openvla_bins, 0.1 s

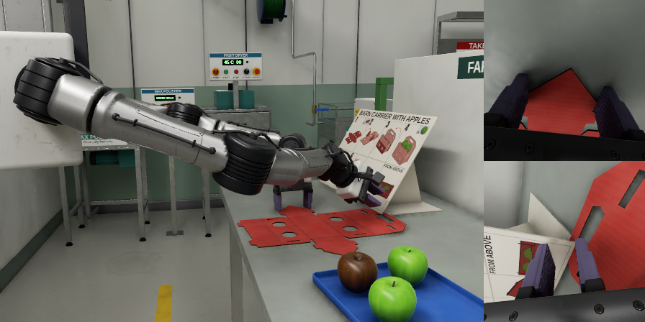R 347 94 1094, 78 53 34, -38 83 -41, 27. L 147 129 1211, 2 98 18, 97 -6 22, 78. Base. Camera 1209, -2 -98 -18

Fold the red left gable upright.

127 128 128 111 122 125 95 128 127 130 128 130 128 202 128 128 128
